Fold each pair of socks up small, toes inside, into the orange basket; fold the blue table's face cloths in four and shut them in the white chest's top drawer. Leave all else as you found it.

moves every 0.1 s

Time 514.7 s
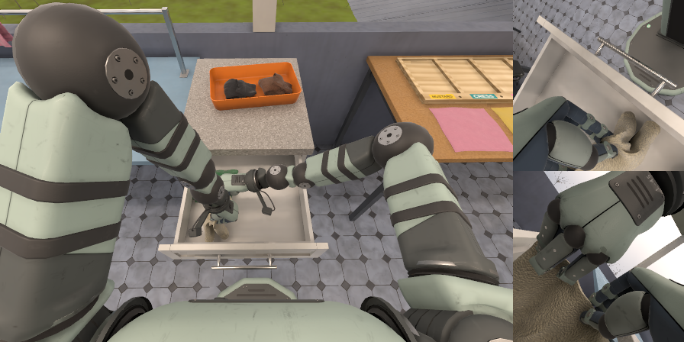C558 R468649327447584508415447496002t514531604i519546607m503545609r490539603e561575311 L468650306447585507415447497002t512473605i518459605m505458604r490463602e459527296 E500557

R510512499499500500500 L510511498e494515512
R513511499 L513511498e501514509
R515510499 L515510498499500500500e507513507
R516510499499500499500 L516510498e505514508
R516510499 L516510498e500516509
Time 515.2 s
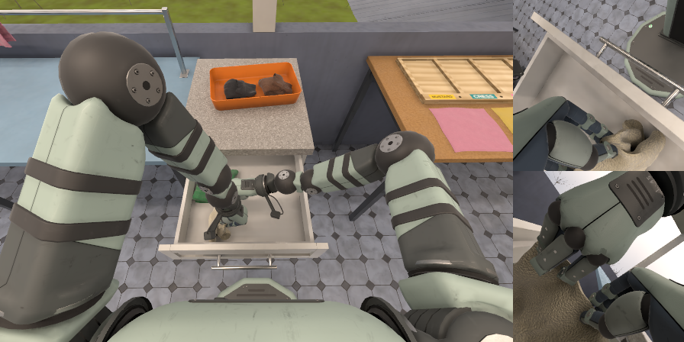C558 R474656326447585506415447497002t514531604i519546607m503545609r490539603e564579310 L474656306446584505416446497002t512473605i518459605m505458604r490463602e460534301 E500557

R516510499499500499500 L515511498499500499500e501516508
R515511499499500498500 L515511498e501516508
R515510500 L516510498e501517508
R516510500499501498500 L516510498500499499500e502516507
R516510499 L516510498e506515505
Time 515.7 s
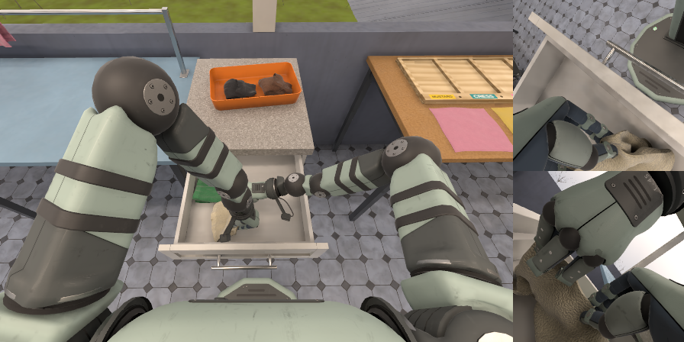C558 R483661326450586505414450498002t514531604i519546607m503545609r490539603e568581309 L482662305447585504415447498002t512473605i518459605m505458604r490463602e461542305 E500557

R515510499499500498500 L516510498499500499500e504516505
R515510499 L516510498e501518506
R516510499499500498500 L515510499499500499500i497523487e501518506
R515509499499500497500 L515509499499500498500e501517505
R514509499500500497500 L515509498e500518505
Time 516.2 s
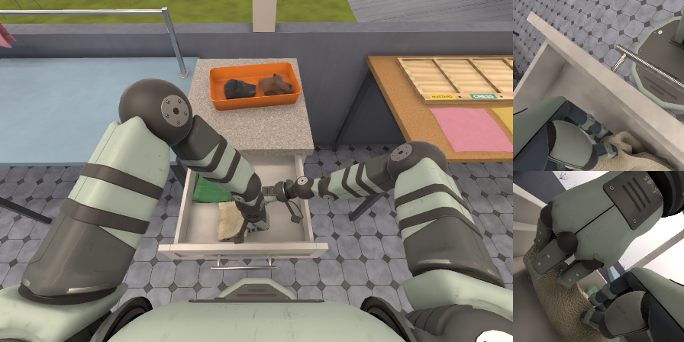C558 R491667326453588504412453499002t514531604i519546607m503545608r490539603e571583308 L491667305449586503414449499002t512473605i518459605m505458604r490464602e462551307 E500557

R514508499500500497500 L514509498500500498500e501518504
R514508499499500497500 L514508498e502515503
R513508500499500497500 L514508498500500498500e501516503
R512508499499500497500 L513508498499500498500e500516503
R512507499 L512507499e501514502
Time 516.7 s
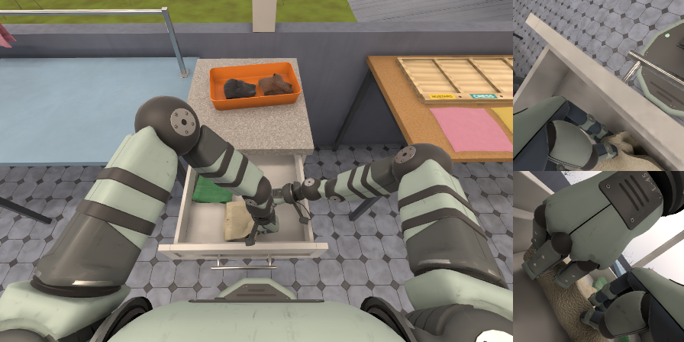C558 R498672326457590503410457499002t514530605i519546607m503545608r490539603e574583307 L498672305451587502413451500002t512473605i518459605m506458604r490463602e463559309 E500557

R511507500500501498500 L511507499500499499500
R510506500500501498500 L511507498500499499500
R509506500500500498500 L510506498500500498500e501513501
R508506499500500498500 L509506499e498514502
R507505499500500498500 L507505499e500513501
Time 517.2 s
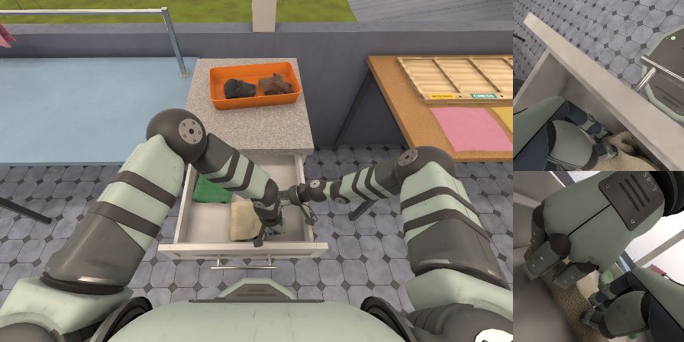C558 R504676326460592503408460500002t514530605i519546607m503545608r490539603e575584306 L503676305453588502412453500002t512473605i518459605m506458604r490463602e464565309 E500557

R504502500
hold
hold
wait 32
Ri495472484 Lr501503498
Rt502530484i496479489m501488492r499503500 Lt505467484i498516492m499506497r500499499
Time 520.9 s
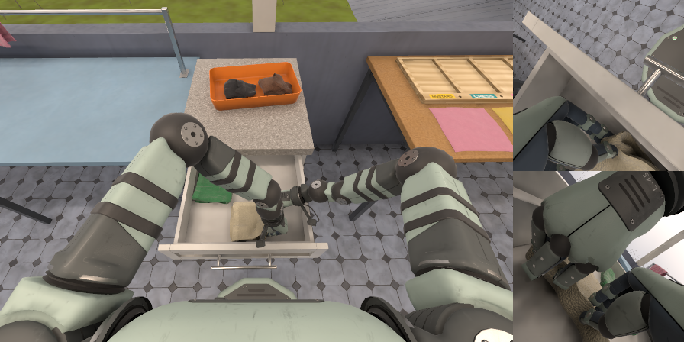C558 R505676326461592502408461500002t514530605i519546607m503545608r490539603e576584306 L505677305453588502412453500002t512473605i518459605m505458604r490463602e464567309 E500557

Rt500511495i498497498m500501496r499511500 Lt502486495i500498499m498496500r499489501
Rt499494500i499509499m501510498r499515500 Lt501503499i500487500m498487501r500483501
Rt498491500i499512499m502511498r500511500 Lt501506499i500484500m498487501r500486500
Rt498490501i499509498m502510499r501508499 Lt501507500i499487499m499489501r501491499
Rt499493500i499504499m501505499r501505500 Li499494499m500495500r501494500
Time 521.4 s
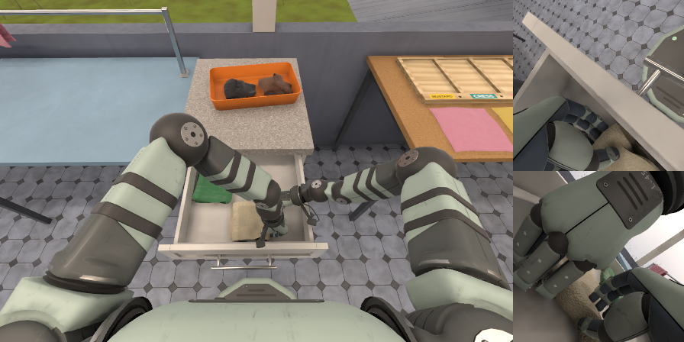C558 R505676326461592503408461500023t513522605i518558605m503557605r489554602e576584306 L505677304453588502412453500023t512478604i518442605m503442605r489445602e464567309 E500557

Rt500498500i500500499m501501500 Lt500501500i500499500m500499500
Ri500498500m500499500r500502500 Li500502500m500501500r500498500
Rt500501500
L500500500i500501500m500501500
R501498499500500499500 L502499500
R503497499500500498500 L505498499501500499500
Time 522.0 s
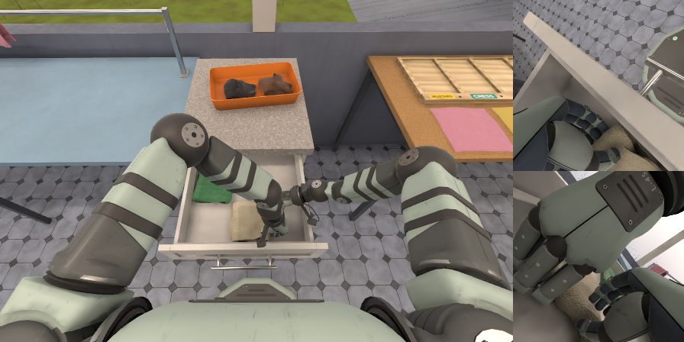C558 R506676326462592503408462500022t513522604i518556605m503557605r490557602e576584306 L506677305453588502412453500022t512478604i517443605m503443605r490443602e464567309 E500557

R506497499 L507497499
R509497498 L509497499e501506500
R511497499 L510497499e501508500
R511496499 L510496499e501506500
R510494499 L511494499
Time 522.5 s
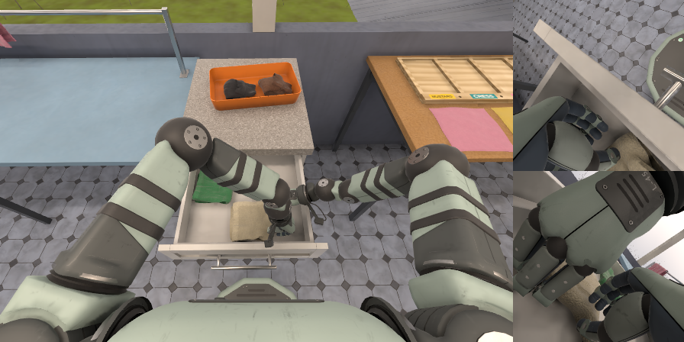C558 R511675326463593503407463500022t513522604i518556605m503557605r490557602e578582305 L511675305454589502411454499022t512478604i517443605m503443605r490443602e465569309 E500557

R510492499 L510493498
R508492499 L508492499500500499500
R506491499500500499500 L505491500500500498500
R505490500 L504489500500500497500
R503488500500500499500 L503488500
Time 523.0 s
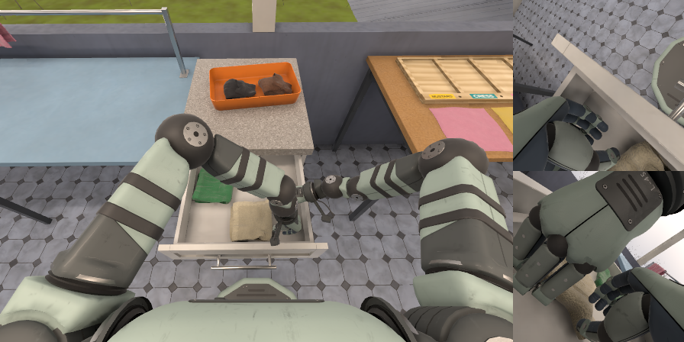C558 R515670326463593503407463500022t513522604i518556605m503557605r490557602e582577304 L515670305457590502410457499022t512478604i517443605m503443605r490443602e466566308 E500557

R502488499500500499500 L502488499500500498500
R502489499500500498500 L501489499500500498500
R501490500 L501490500500500498500
R500490499 L500491499500500498500
R500493499 L499494499
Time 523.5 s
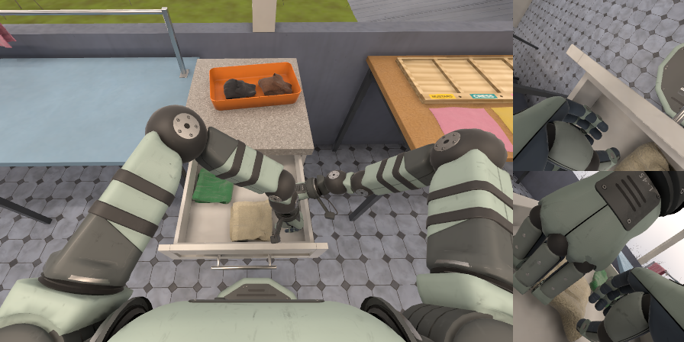C558 R516665326465594503406465500022t513522604i518556605m503557605r489557602e583571304 L516665305459591502409459499022t512478604i517443605m503443605r490443602e464562309 E500557

hold
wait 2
L499499499
R498499499
L498499499
R498499499
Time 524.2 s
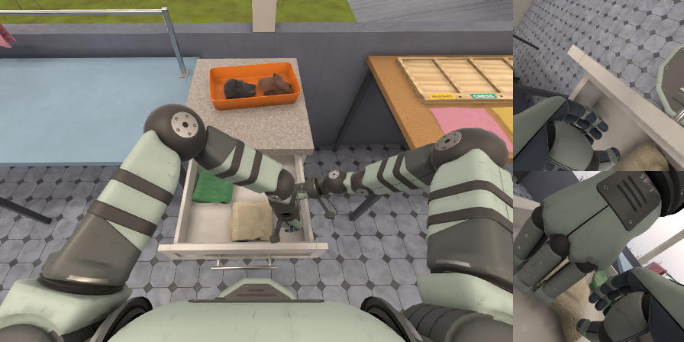C558 R516664326465594502406465500022t513522604i518556605m503557605r489557602e583570304 L516665305459591502409459499022t512478604i517443605m503443605r490443602e464562309 E500557

hold
hold
hold
R502489500500501499500t500496500i500504500m500504500r500504500 L493489499500499498500t500504500i500496500m500496500r500496500
R505478502t500493500i500508500m500507500r500507500 L487479500500499495500t500508500i500492500m500492500r500492500
R507471503499502498500t500490500i500510500m500510500r500510500e511476492 L483473502499498493500t500511500i500490500m500490500r500490500
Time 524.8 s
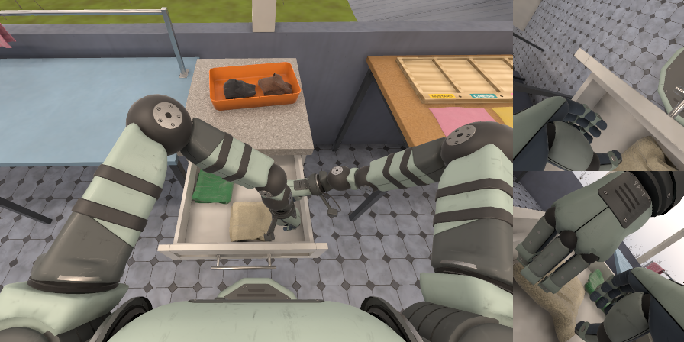C558 R517659327466594503406466501032t512517604i518562605m503562605r489562602e584566303 L512660305464593502407464499033t512483604i517438605m503438605r490437602e459558310 E500557

R507470503499503498500t500489500i500511500m500511500r500511500 L481472503499498493500t500511500i500489500m500489500r500489500
R508468504499503498500t500489500i500511500m500511500r500511500 L481470504500498493500t500512500i500489500m500489500r500489500
R508468505499502498500t500488500i500511500m500511500r500511500 L480469504500498493500t500512500i500489500m500489500r500489500e459484498
R507468507499503498500i500508500m500508500r500508500 L479469506499498492500
R505470507499505497500 L478471507499497492500
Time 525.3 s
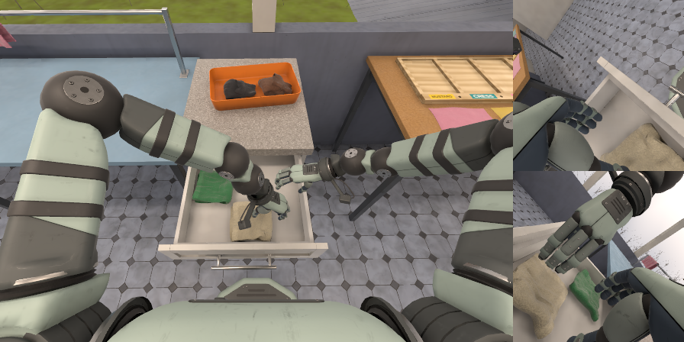C558 R522642330470595503405470508064t512501605i518577605m503577605r489578602e589552297 L503644308477597499403477495064t512499604i518422605m503422605r490422602e438549309 E500557

R504471509499508498500 L478471509500493493500
R504472511500512499500 L478472510501489494500
R505473513500514499500 L478473513502486495500
R505473514499515499500 L477474516502485495500
R504474515499516499500 L476474519502485495500
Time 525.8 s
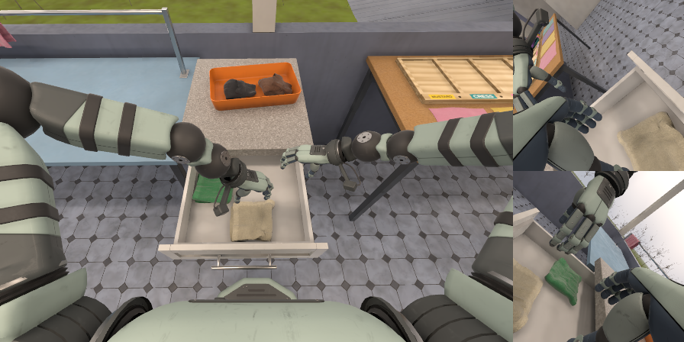C558 R525628337473596508409472530066t512500604i518578605m503578605r489579602e592541290 L491630316488599498405488473066t512500604i518422605m503422605r490421602e417541302 E500557

R502475516500516499500 L476475521502485495500
R502476517500516498500 L477476522503484495500
R503476517500516498500 L478476523503484495500e475498483
R503476516500516499500 L480476523502484495500e479499485
R502477514500516499500 L481477523502484495500e483498486
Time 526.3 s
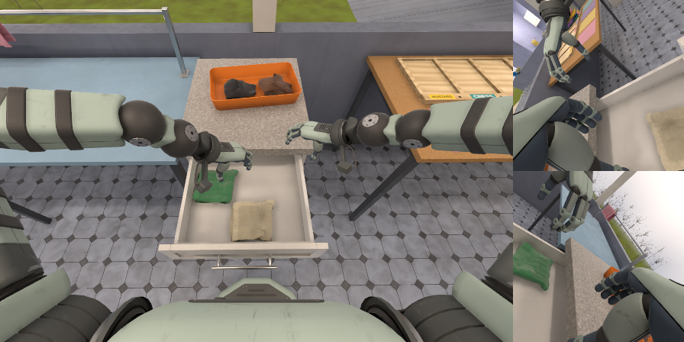C558 R527615347479597515422474556066t512500604i518578605m503578605r489579602e592532285 L481617328498600500416499446066t512500604i518422605m503422605r490421602e403538292 E500557

R501478513500516499500 L483477522503484495500e487496487
R500478512499516499500 L485477521503483495500e490497489
R499477511499516499500 L487477520503483496500
R499477509500516499500 L488477518503484498500
R499478509500516500500 L490478518504484499500
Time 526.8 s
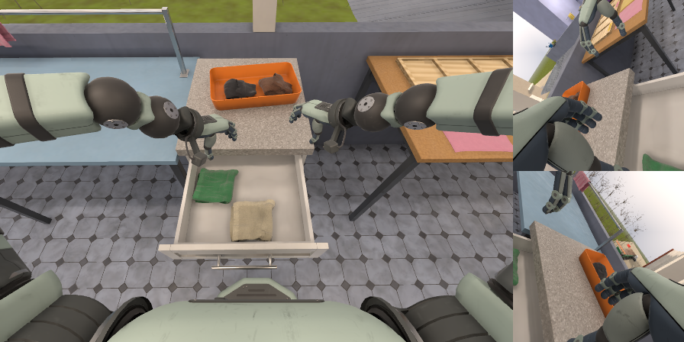C558 R527603353485597519441476577066t512500604i518578605m503578605r489579602e586523281 L473605340504600506437507423066t512500604i518422605m503422605r490421602e398535286 E500557

R499479509500516500500 L491479518504484499500
R498480509500516500500 L492480517503484499500
R497480508499515499500 L493479517503484498500
R497481507499515499500 L494481517503485499500
R497482506500514500500 L494482516504485499500
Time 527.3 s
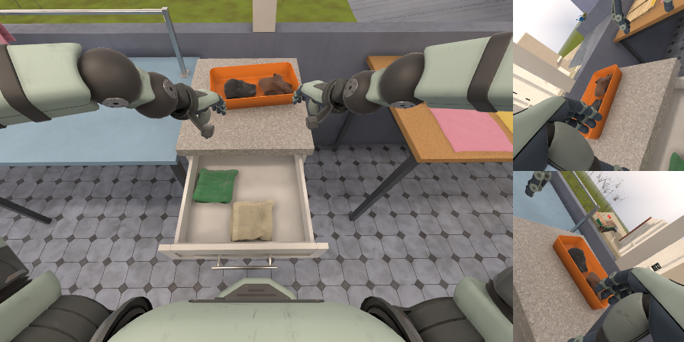C558 R526593358492597521466477591066t512500604i518578605m503578605r489579602e576514278 L470594350504599513462513409066t512500604i518422605m503422605r490421602e403529285 E500557

R497483506500514500500 L496483515504486499500
R497484506499513500500 L498483515503487499500
R497485505499512500500 L498485514502487499500
R497486505500512500500 L498486513503488499500
R496487504500512499500 L499486512503489499500
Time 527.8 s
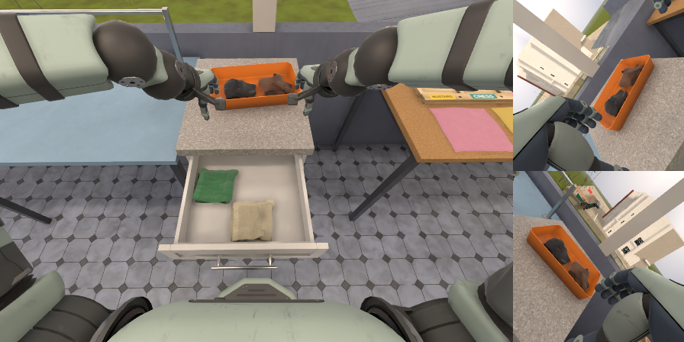C558 R525585362497598522488478597066t512500604i518578605m503578605r489579602e565509276 L468586358502598519485519403066t512500604i518422605m503422605r490421602e410523286 E500557

R496488503500511499500 L500487511502489499500
R496489502500509500500 L500489510502490499500
R497491501500508500500 L501491508502492500500e513499507
L501494505501495500500
R500498499
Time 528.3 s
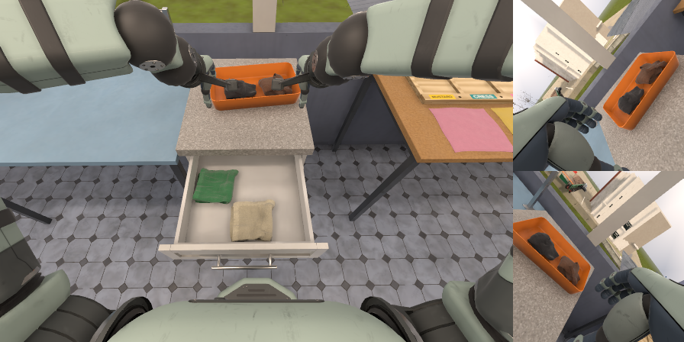C558 R523581363500598522501478598066t512500604i518578605m503578605r489579602e556507275 L468582363501598521499521402066t512500604i518422605m503422605r490421602e417521288 E500557

hold
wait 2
L501499498
R502500499
L502500498
hold
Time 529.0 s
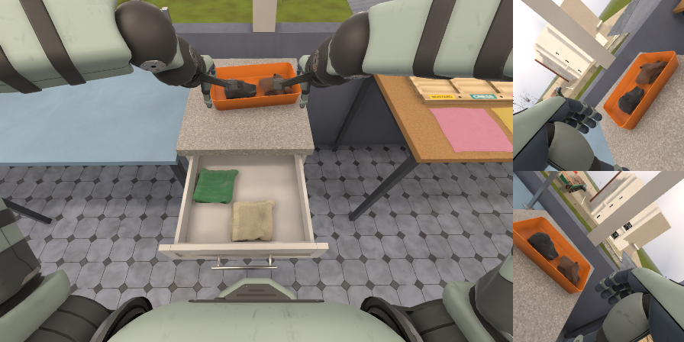C558 R524581363500598522501478598066t512500604i518578605m503578605r489579602e557507275 L468582363500598521499521402066t512500604i518422605m503422605r490421602e418521288 E500557

hold
hold
hold
B500503500
L500499499 B500508500
B500513500
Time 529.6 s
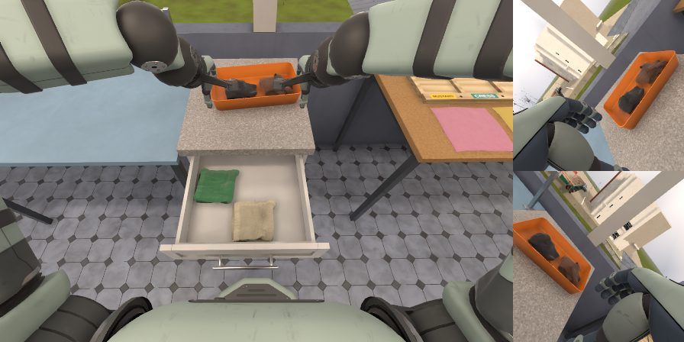C558 R523581363500598522501478598066t512500604i518578605m503578605r489579602e556507275 L468582363500598521499521402066t512500604i518422605m503422605r490421602e417521288 E500557

B500518500
B500523500
B501529499
B501534499
B501538499
